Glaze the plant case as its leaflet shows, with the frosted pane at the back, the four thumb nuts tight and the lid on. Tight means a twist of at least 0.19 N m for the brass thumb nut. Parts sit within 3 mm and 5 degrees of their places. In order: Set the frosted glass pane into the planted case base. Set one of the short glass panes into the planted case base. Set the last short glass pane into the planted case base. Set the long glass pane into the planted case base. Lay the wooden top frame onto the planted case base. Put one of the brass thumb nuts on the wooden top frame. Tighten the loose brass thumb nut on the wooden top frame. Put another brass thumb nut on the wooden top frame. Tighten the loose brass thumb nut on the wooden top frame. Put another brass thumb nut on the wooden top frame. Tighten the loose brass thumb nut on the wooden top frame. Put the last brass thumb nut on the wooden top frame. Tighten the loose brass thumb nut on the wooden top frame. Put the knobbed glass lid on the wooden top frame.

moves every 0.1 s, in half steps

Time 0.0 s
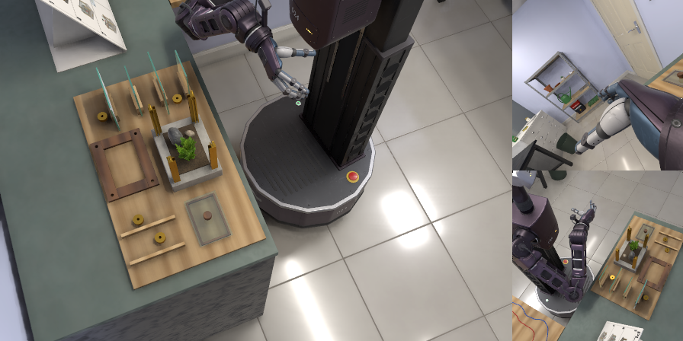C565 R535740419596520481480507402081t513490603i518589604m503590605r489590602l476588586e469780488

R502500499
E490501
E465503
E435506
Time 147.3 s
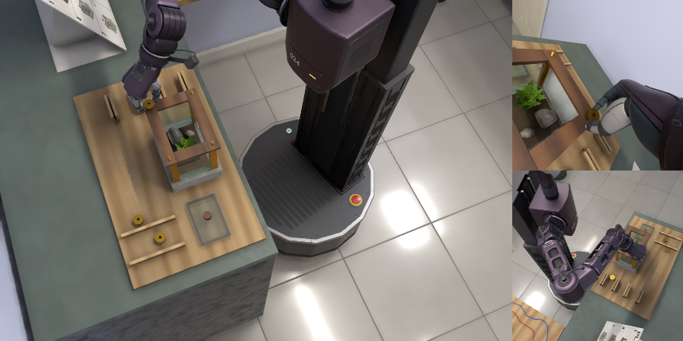C565 R447758409500600500430500429014t514519605i513556606m506537558r492534553l482534548e448710492

Rt496498500i504503500
Rt489501500i510499500
Rt485505500i513495500
Rt487507500i511494500
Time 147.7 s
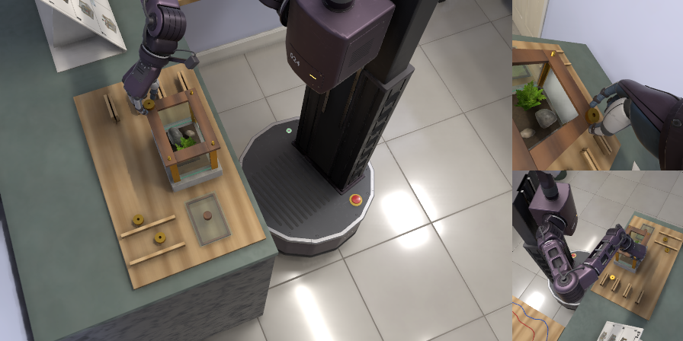C565 R447758409500600500430500429013t501520605i524555606m506537558r492534553l482534548e448710492

Rt496508500i505492499
Rt504510499i498490498
Rt509511499i494489497
Rt509507500i494492498
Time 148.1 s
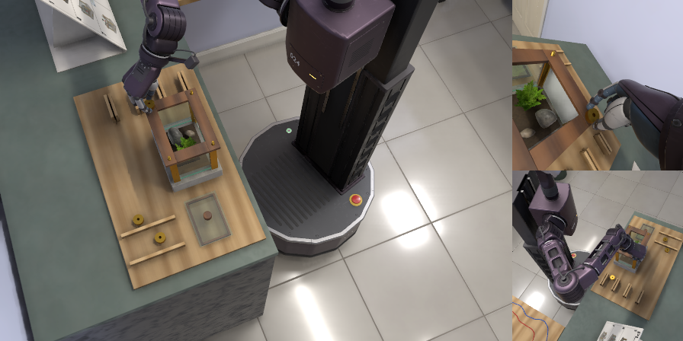C565 R447758409500600500430500429002t501528605i525548605m506537558r492534553l482534548e448710492

Rt509505500
Rt509505499i495493497
Rt509506499i494493497
Rt510507498i494493497
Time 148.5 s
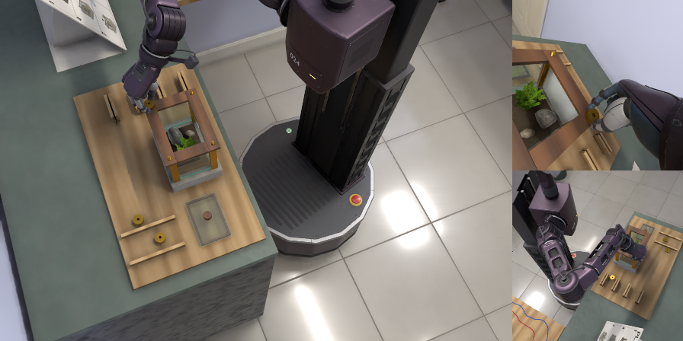C565 R447758409500600500430500429006t504525605i522550606m506537558r492534553l482534548e448710492

Rt511507498i494493497
Rt511509497i494492496
Rt510510497
Rt509511497i497491497
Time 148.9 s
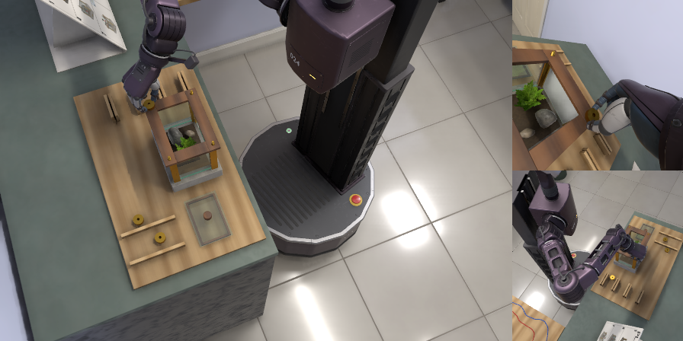C565 R447758409500600500430500429010t511522605i515553606m506537558r492534553l482534548e448710492

Rt504500500i497501500
Rt503497500i498504500
Rt502496500i499505500
Rt499497500i502504500
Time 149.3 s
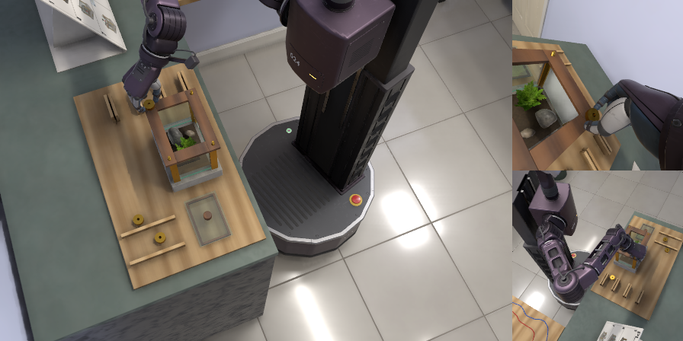C565 R448758409500600500430500429015t514519605i513557606m506537558r492534553l482534548e448710492

Rt492499500i508501500
Rt486503500i512496500
Rt486507500i513493500
Rt492508500i507493500
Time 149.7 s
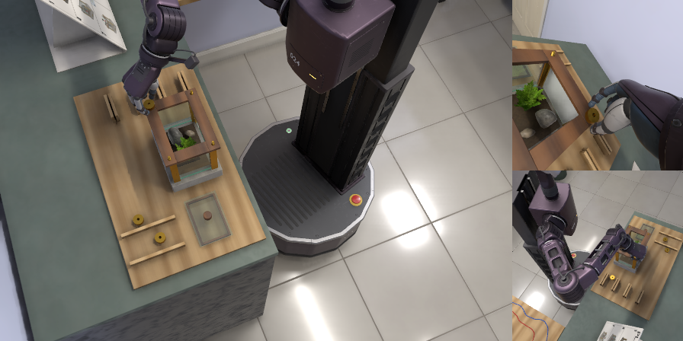C565 R447758409500600500430500429011t499522605i527553606m506537558r492534553l482534548e448710492

Rt501510499i500491499
Rt507511499i494489498
Rt508510499i493489497
Rt509506499i495493497
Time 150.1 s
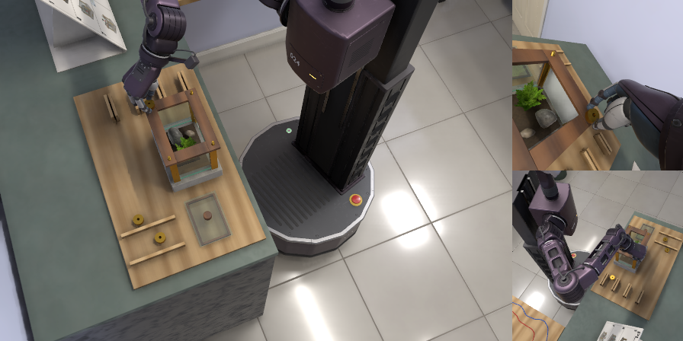C565 R447758409500600500430500429002t501528605i525548606m506537558r492534553l482534548e448710492

Ri495493497
Rt510505499i495494497
Rt510506499i494494497
Rt511507498i494493497
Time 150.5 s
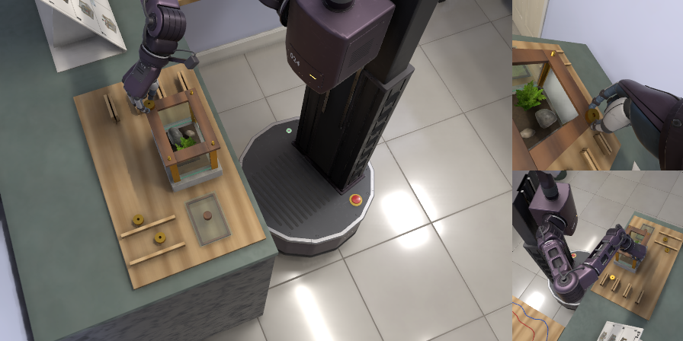C565 R447758409500600500430500429006t503525605i522550606m506537558r492534553l482534548e448710492

Rt511508498i494492497
Rt511509497i495492497
Rt510510497i496491497
Rt509511497
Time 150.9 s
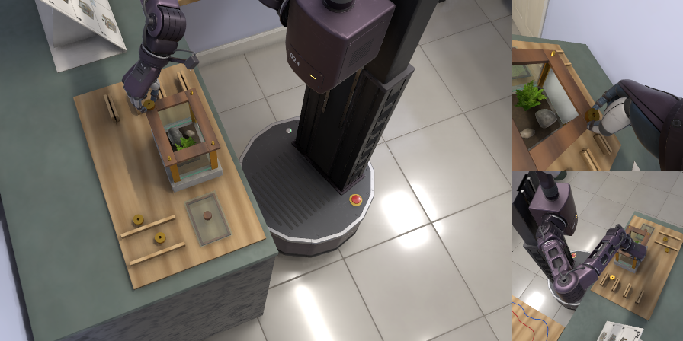C565 R447758409500600500430500429010t510522605i514553606m506537558r492534553l482534548e448710492

Rt505499500i498503500
Rt504496500i498505500
Rt502496500i500505500
Rt495498500i505503500
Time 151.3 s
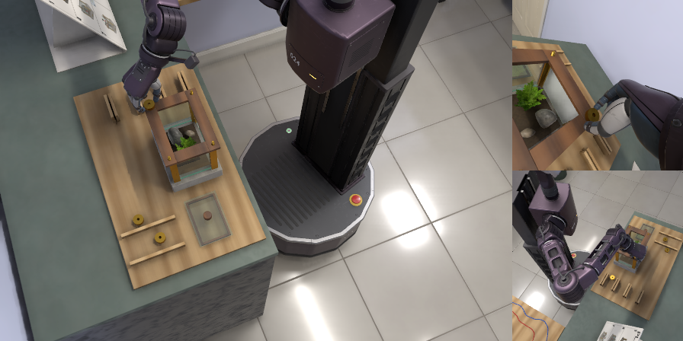C565 R447758409500600500430500429016t514518605i513557606m506537558r492534553l482534548e448710492

Rt488502500i511499500
Rt485506500i513494500
Rt489508500i509493500
Rt497508500i503492499
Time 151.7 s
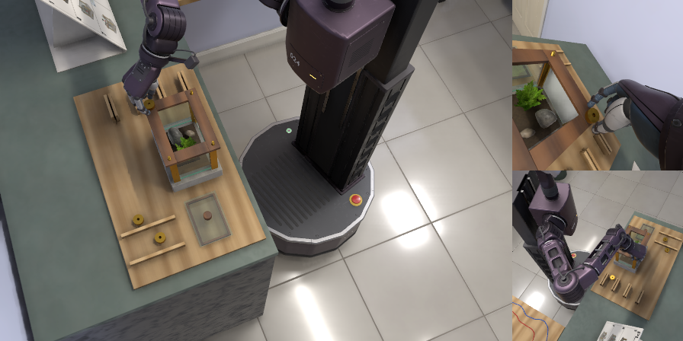C565 R447758409500600500430500429008t498524605i527552606m506537558r492534553l482534548e448710492

Rt505510499i496490498
Rt509511499i494489497
Rt509506500i495492498
Rt509505500
Rt510505499i495493497
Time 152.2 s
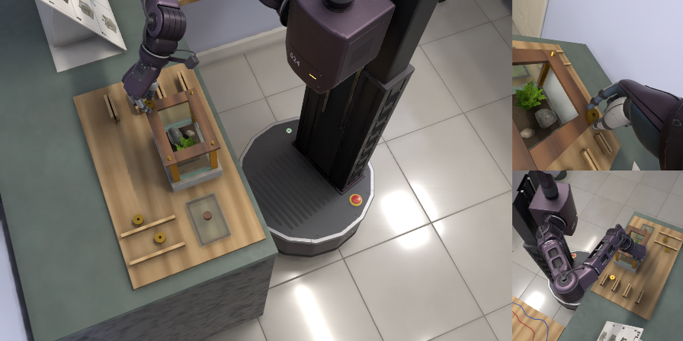C565 R447758409500600500430500429002t501527605i525548606m506537558r492534553l482534548e448710492

Ri494493497
Rt511506498i493494496
Rt512506498i493493497
Rt513507498i494493497
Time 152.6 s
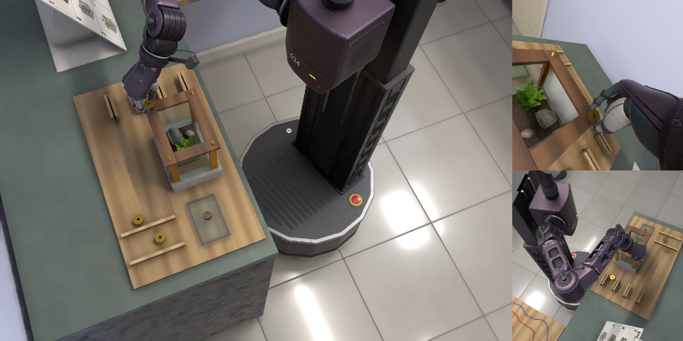C565 R448758409500600500430500429007t503525604i519551606m506537558r492534553l482534548e448710492

Rt513509498
Ri497491497
Rt509498500i497502500
Rt508496500i497505500
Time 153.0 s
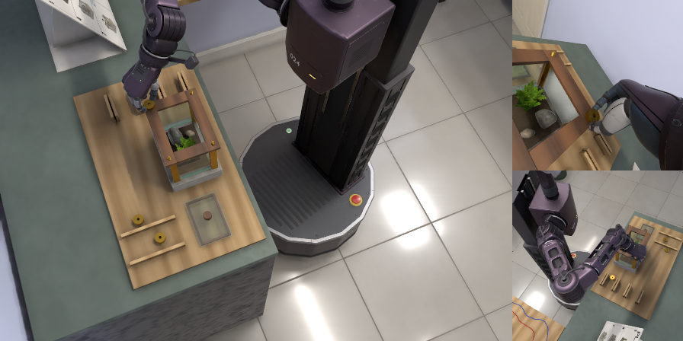C565 R447758409500600500430500428010t507522605i514553606m506537558r492534553l482534548e448710492

Rt507495500i499505500
Rt500497500i503503500
Rt491500500i509500500
Rt486505500i513496500
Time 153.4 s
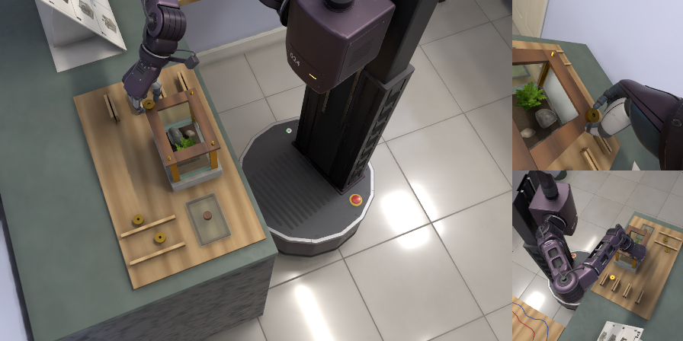C565 R447758409500600500430500429017t511518605i516558606m506537558r492534553l482534548e448710492

Rt486507500i512493500
Rt494508500i506492499
Rt502510500i498491499
Rt508511499i494489497
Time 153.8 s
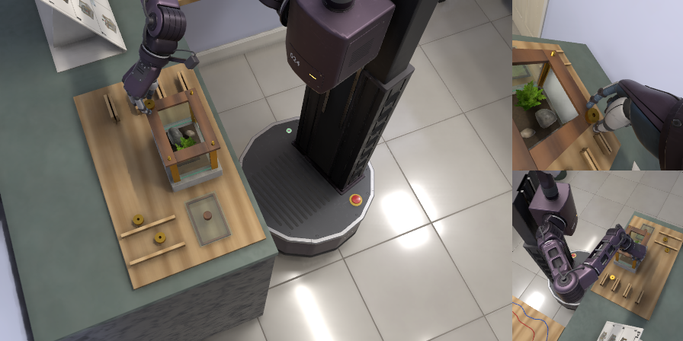C565 R447758409500600500430500429004t499526605i527549605m506537558r492534553l482534548e448710492

Rt510507500i494491498
hold
Rt509506499i494493497
Rt510506499
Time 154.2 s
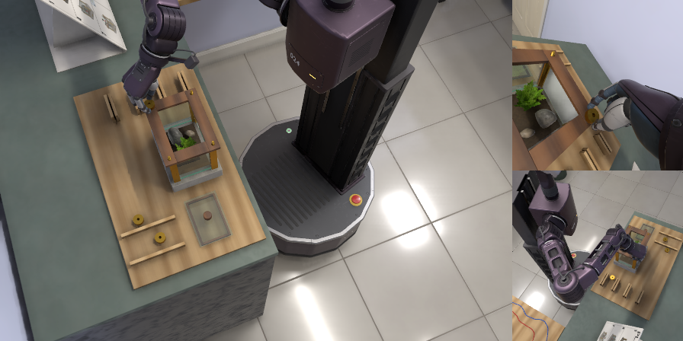C565 R447758409500600500430500429004t501526605i524550606m506537558r492534553l482534548e448710492

Rt511507498i493493496
Rt512507498
Rt513508498i494492497
Rt513508498i495492497
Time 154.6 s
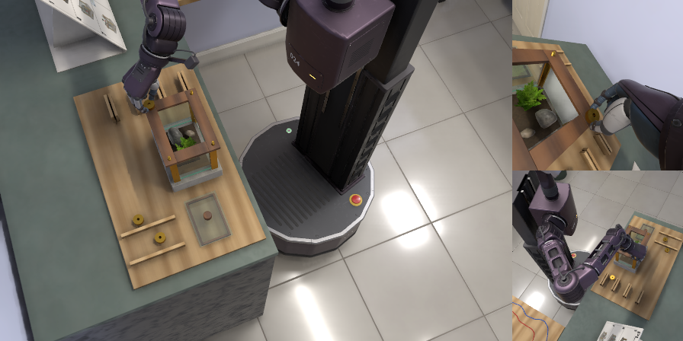C565 R448758409500600500430500429008t505524604i517552606m506537558r492534553l482534548e448710492

Rt512509498
Rt509509498
Rt508505499i499495498
Rt508498500i498502500
Rt508495500i497506500
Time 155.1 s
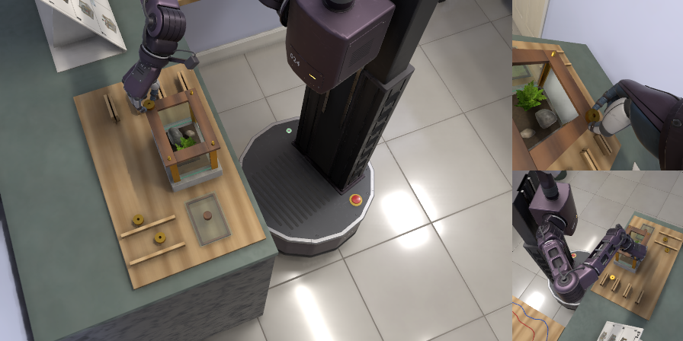C565 R447758409500600500430500428011t508521604i514554606m506537558r492534553l482534548e448710492

hold
Rt502498500i499503500
Ri501501500
Rt499499500
Rt500501500i499500500
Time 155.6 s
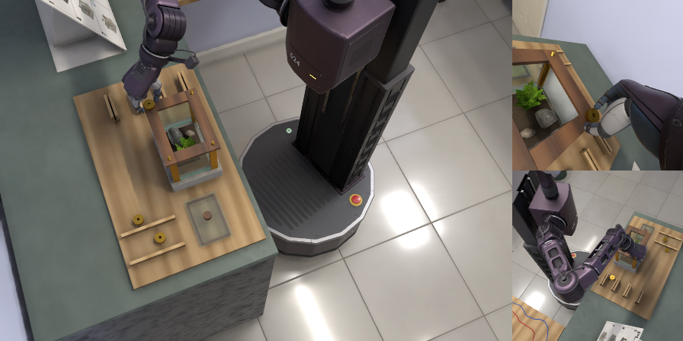C565 R447758409500600500430500429017t514518604i512558606m506537558r492534553l482534548e448710492

Rt499501500i499501500m500500503r500500501l500500501
Ri500501500m500500502r500500502
hold
Rt499499500i500503500m499500501
Rt500493501i500510501
Rt500485502i500519501m500500501
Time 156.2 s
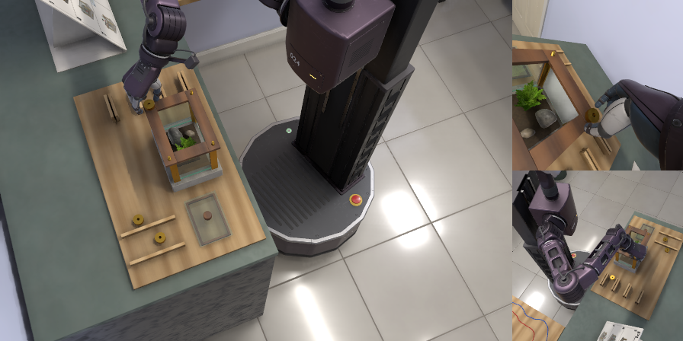C565 R447758409500600500430500429024t513515605i512566606m505537561r492534555l482534549e448710492

Rt500477500i500524499m500500501l500499501
Rt500481499m500500501
Rt500486497i500511497m500500501
Rt500492498
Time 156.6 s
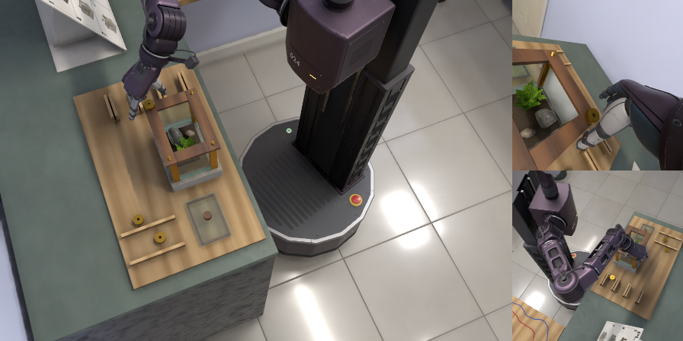C565 R447758409500600500430500429057t513492604i512588604m505537562r492534555l482533550e448710492

hold
hold
Rt500501500i500498501
R503500499500494500500t500508500i500489498
R501500498500486500500t500512496i500484491
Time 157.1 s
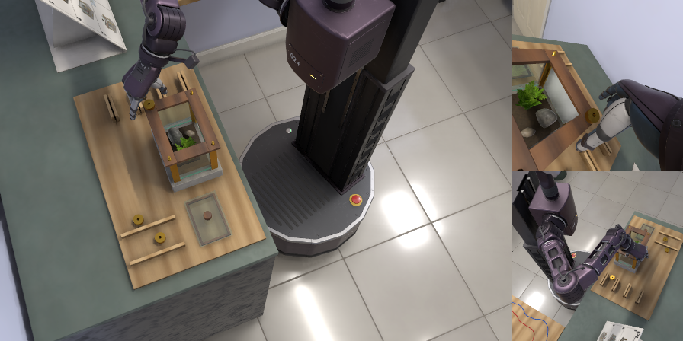C565 R448758409500600500432500427051t513495604i512581604m505537562r492534555l482533550e448710492

R501500498500482500500t500514490i500486488
R501500498500480500500t500513487i501490489
R504500498500480500500t500512491i501490495
R504500498500480500500t500507498i500501500
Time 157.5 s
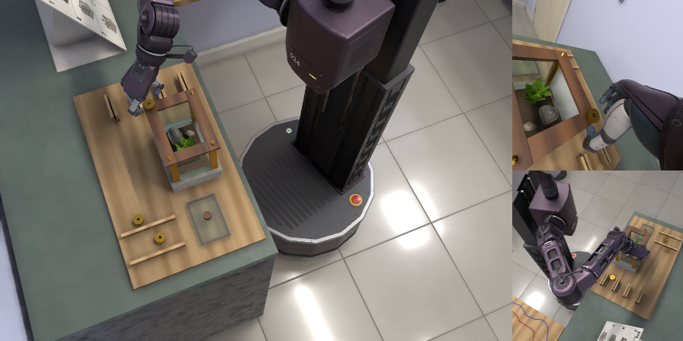C565 R448758409500600500443500418027t513511592i513565592m505537562r492534555l482533550e449711494

R501500498500480500500t500502500i500497499m500500499r500500499l500500499
R500500500500480500500t501504499i501497500m500500501r499500500l500501500
R501500498500480500500t500502498i500496499m500499500
R502500497500480500500t500505498i500495499m500500498r500501498l500500499
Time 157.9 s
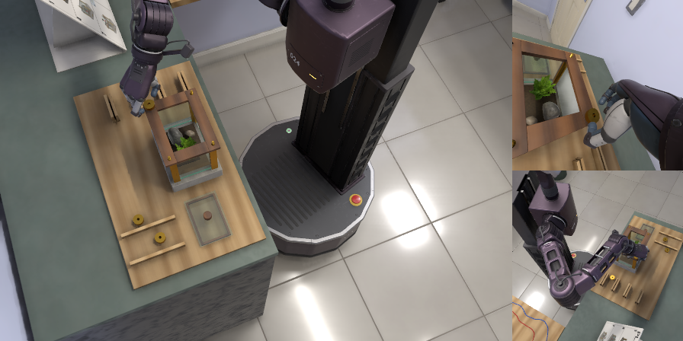C565 R447758409500600500455500410022t513515591i513563592m505536562r491534555l482533550e449713496

R501500498500480500500t500502499i500499499m500501500r500500501l500499500
R503500499500480500500t500500499i500498499m500501500r501500500
R503500499500480500500t501500500i500501500m500500501r500500501
R501502498500480500500i500498500l501500500
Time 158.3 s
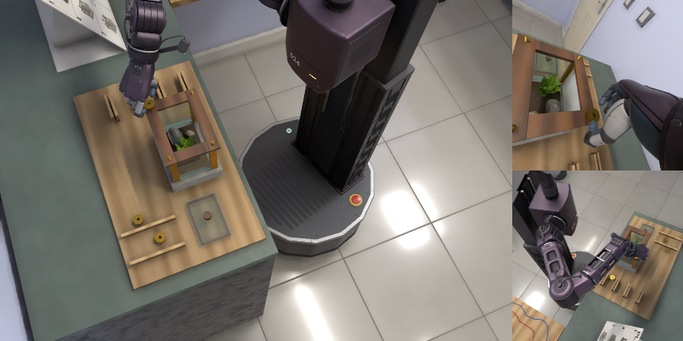C565 R447758408500600500469500405020t514516590i514562591m505537562r492534555l482532550e449714497

R501506498500482500500i500501501
R503508499500486500500
R503510499
R503510499
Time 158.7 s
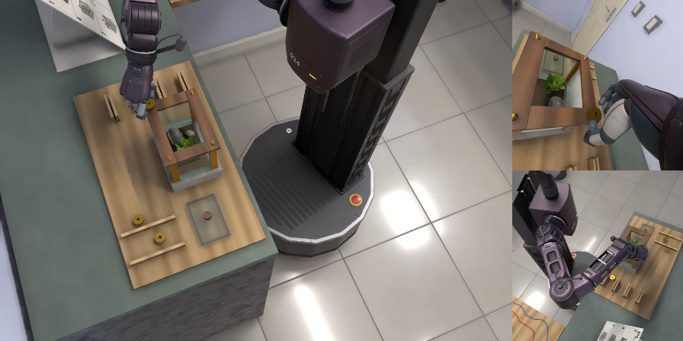C565 R447760408500600500477500403020t514517590i514562592m505537562r492534555l482532550e449716498

R503508499e502496501
hold
hold
hold
R501498498t500505500i500495500
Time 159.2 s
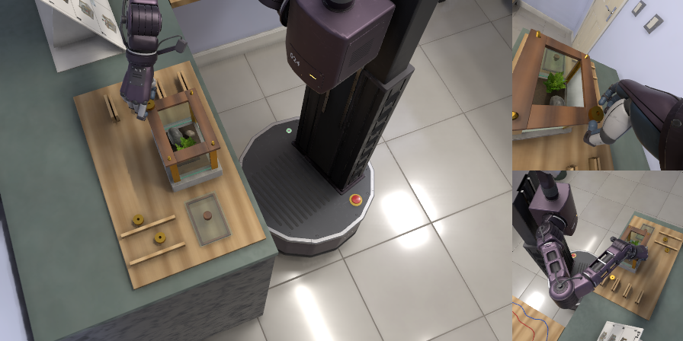C565 R447761409500600500477500403020t514517590i514562592m505537562r492534555l483532550e449715498

hold
Ri500495500
Rt500498500i501495500
Ri501495500
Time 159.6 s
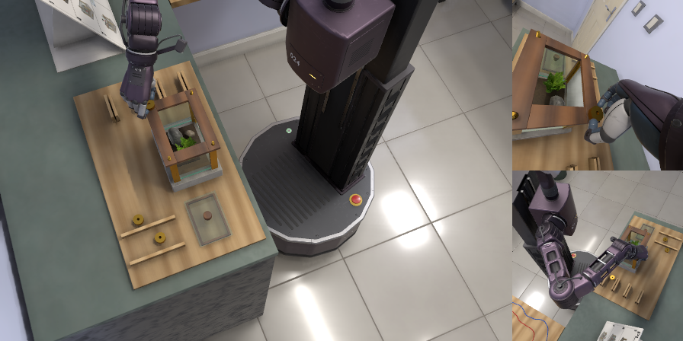C565 R447761409500600500477500403015t514519591i515555592m505537562r492534555l483532550e449715498

Ri501495500
Ri501495500
Ri500495500
Rt500505499i500496498
Rt501513496i502489493m500500498r500500498l500501499
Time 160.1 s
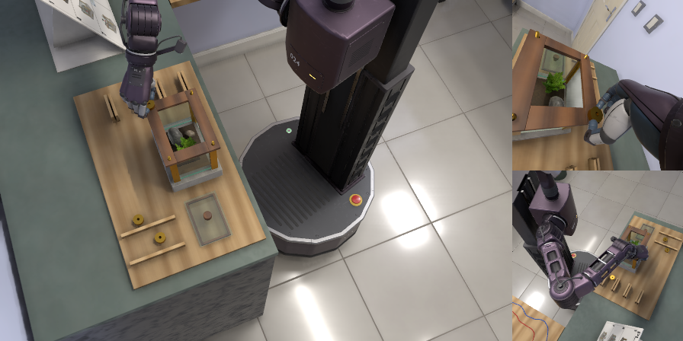C565 R447761408500600500477500403012t514519591i515551592m505537562r492534555l482532550e449715498

Rt502520492i504484488m500500497l500500498
Rt502520491i504482487r500500497
Rt502521490i505479486m500500497l501500498
Rr500500498l501500498
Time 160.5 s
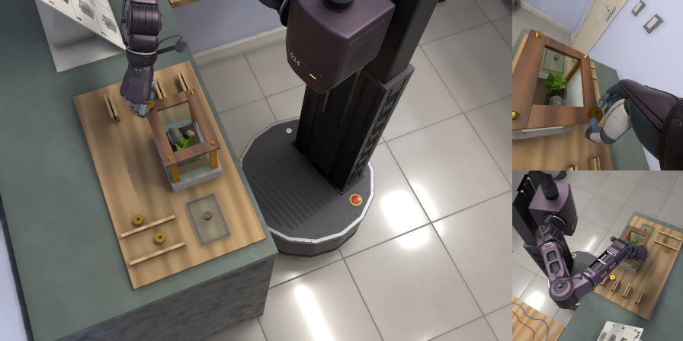C565 R447760409500600500477500403011t514521591i515552592m505537558r492534552l483533547e449715498

Ri505478485m500500497r500500498
Rr500500498l500500498
hold
Rt502520489m500500498r500500498l500500498
R502502497500504500500
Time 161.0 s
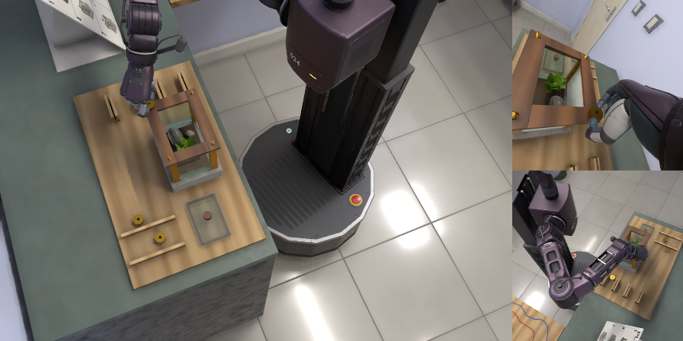C565 R447760409500600500476500403010t514521592i515552593m505537555r492534550l482533545e449715498

R502502497500512500500
R502502497500518500500m500501498r500501499l500501499
R502502497499522502500
R502502497499526502500
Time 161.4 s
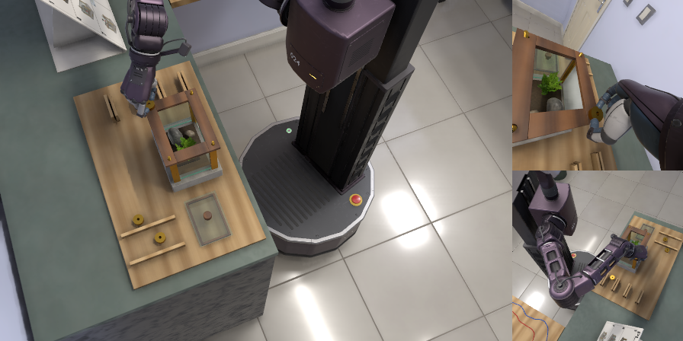C565 R447760409500600500466500406011t512522592i515552593m505538553r492534548l482534544e449714497

R499502497500526500500r499501499l500501499
R499502497500526500500
R499502497500526500500
R499502497500526500500t507520488i504479485r500501499l500501500
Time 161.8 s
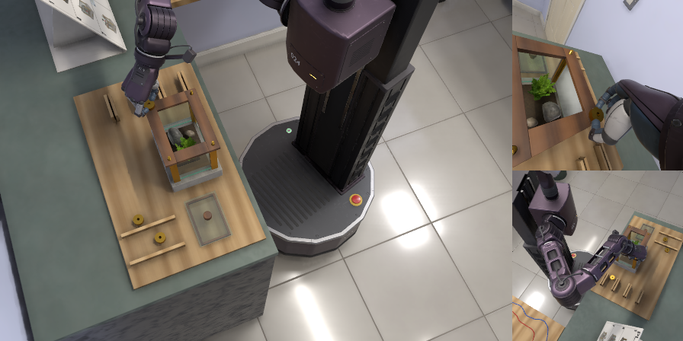C565 R448760408499600500448499415010t509522592i515552593m505538553r491535548l482535543e448713495

R499502497500526500500
R499502497500524500500
R499502497502518501500
R499502497503512499500
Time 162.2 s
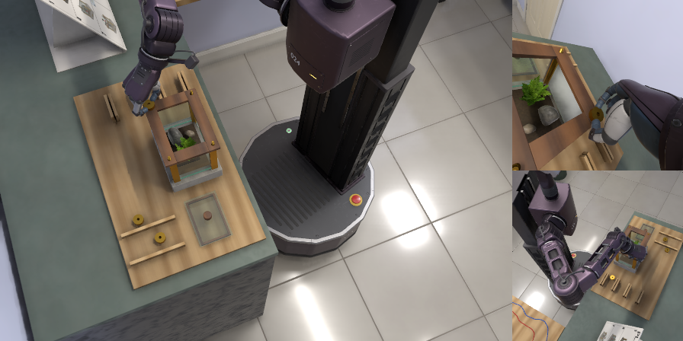C565 R447760409499600500437499423010t509522592i516552593m505538553r491536547l482535543e448712493

R499502497501510498500
R499502497500510500500t509520488i504479486
R501502498500510500500
R499502497501510498500
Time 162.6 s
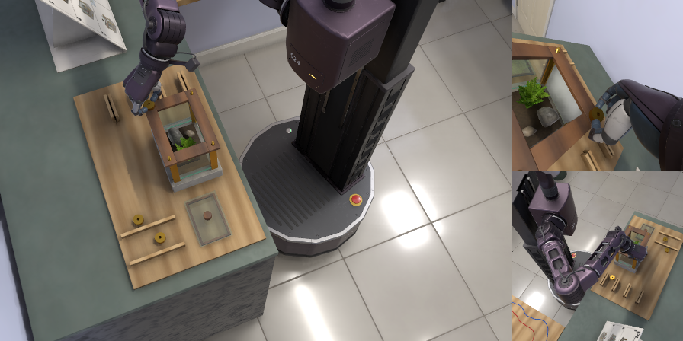C565 R448760409499600500432499426010t509522592i515552593m505538553r491536547l482535543e448712492

R499502497501510498500
R501502498502510501500
R501502498502510501500e501488491
R499502497500510500500t510520487
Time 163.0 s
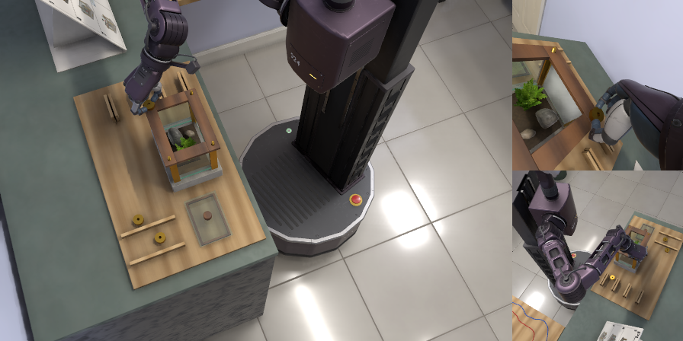C565 R448760408499600500428499430010t509522592i515552593m505538553r491536547l482535543e448711491

R499502497500512500500
R499502497500512500500e503488492
R499502497501510498500
R501502498501510498500
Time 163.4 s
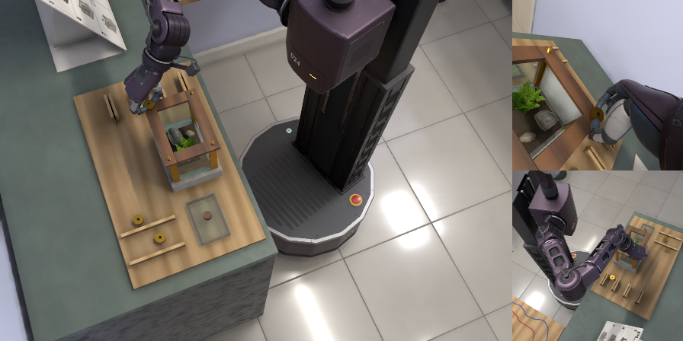C565 R448760409499600499424499434010t510522592i515552593m505538553r491536547l482535543e448709490

R499502497502510501500e502486489
R499502497502510501500
R501502498501512498500
R499502497501512498500t511521487i504479487e503486488
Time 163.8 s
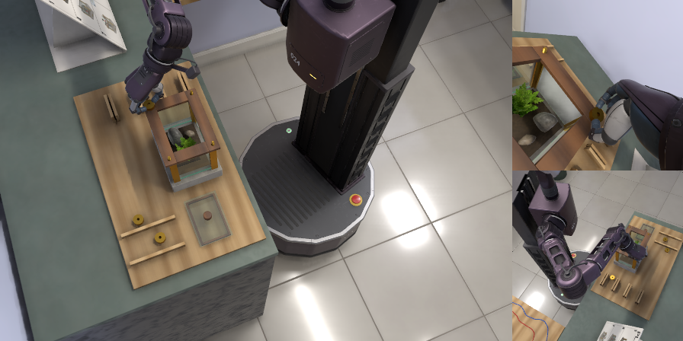C565 R447760409500600500420500440010t510522592i515552593m505538553r491536547l482535543e449707488

R499500497500498500500e501502503
hold
hold
hold
hold
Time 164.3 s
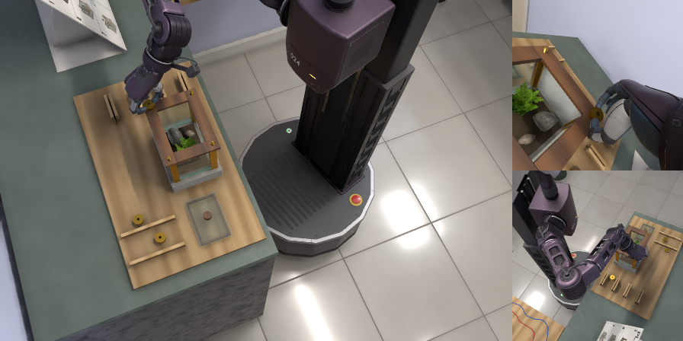C565 R447760409499600499422499438010t511522592i516552593m505538553r491536547l482535543e449707489

R501500498500500500500
hold
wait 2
R501500498500500500500
Rt510521486
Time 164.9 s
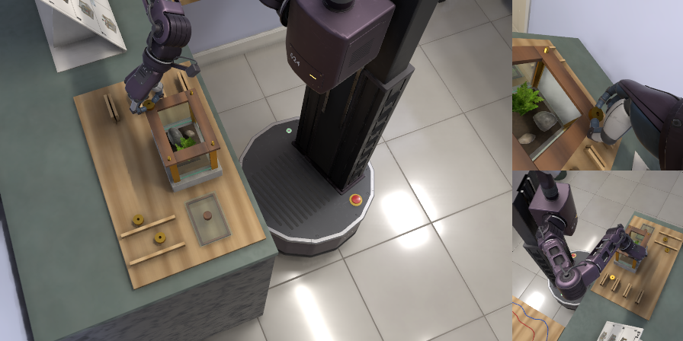C565 R447760409499600499423499437010t512522592i516553593m505538553r491536547l482535543e449707489

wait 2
Rt509521487
Rt505510495i501489495
Rt499500500i500499500
Rt500497500i500502500
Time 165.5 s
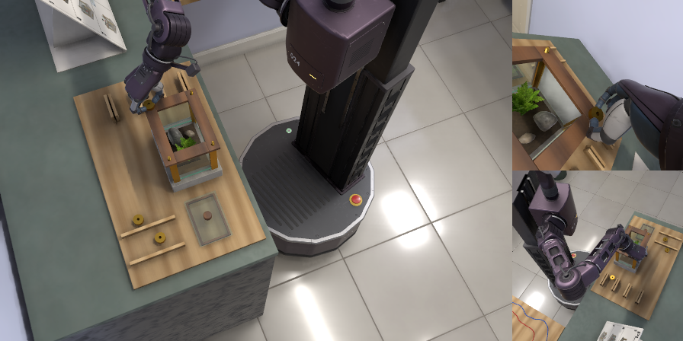C565 R447760409499600499423498436010t513522592i516553594m505538553r491536547l482535543e449707490

Rt500495500i500505500
Rt500491499i499511499m500499503r500500501l500499502
Rt500492498i498509498m500500505r500499503
Rt501498498i498504498m500500505r500497504l501498505
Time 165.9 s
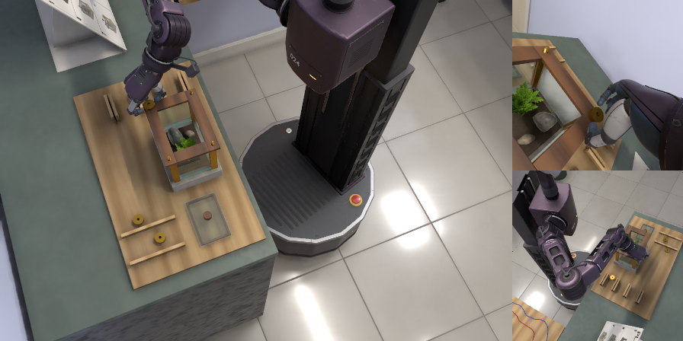C565 R447760409499600499422499437023t512514591i515562593m505537555r492536548l481535544e449707489

Rt501503499i499500499m500500505r500499505l500499502
R503490499502502501500t501504500m500499504l501498503
R502476497502504501500m500499504r500500503l501499502e509472497
R502470497l501499502e513466499
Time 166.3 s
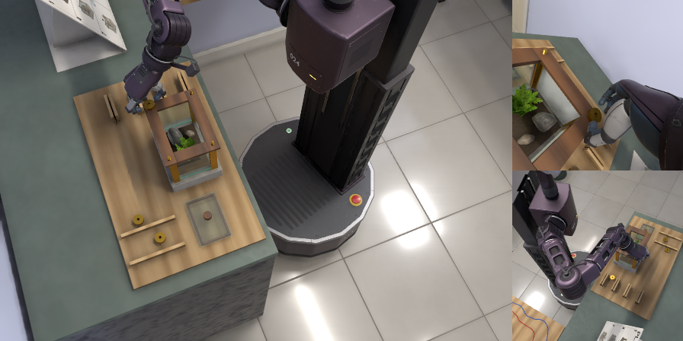C565 R447759409499600500422499438021t513516590i514562592m505537561r492534553l482533548e449705489

R504470498r500500502e511476502
R503480499l500500501e505490503
Rr500500501
hold
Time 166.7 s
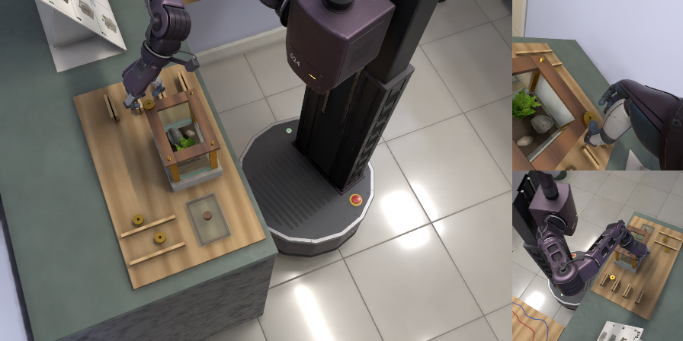C565 R447754408499600500421499438020t513517591i514562592m505536562r492534555l482532549e451702489

Rl500501501
hold
R503500499500498500500
R503504499500488500500
R501506498501476498500
R501510498501468498500
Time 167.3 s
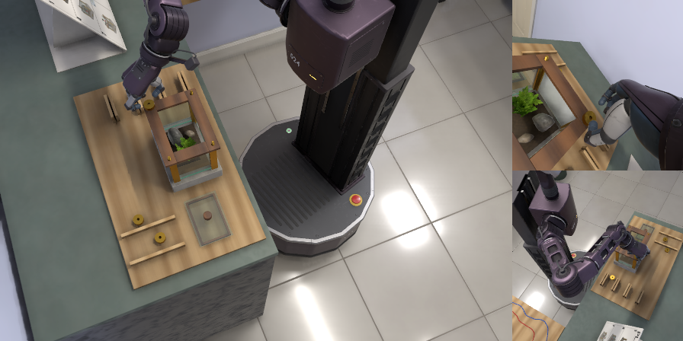C565 R447755408499600500427500432020t513517591i514562592m505536562r492534555l482533550e450703490

R503510499500466500500
R503510499500466500500
R503510499500466500500
R501510498500466500500
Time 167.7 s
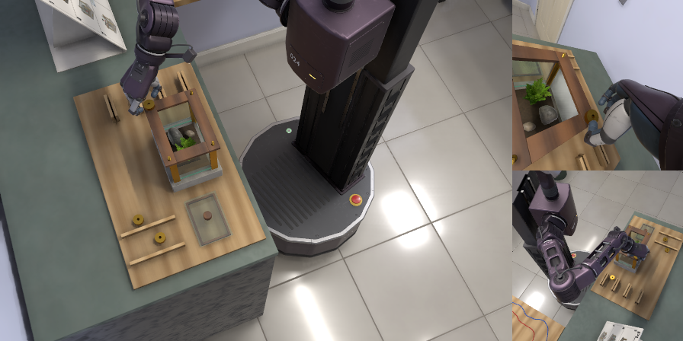C565 R447757408500600500445500416020t513517591i514562592m505536562r492534555l482533550e450707494

R501512498498466499500
R503512499498466499500e501512513
R503510499500468500500
R503508499500472500500
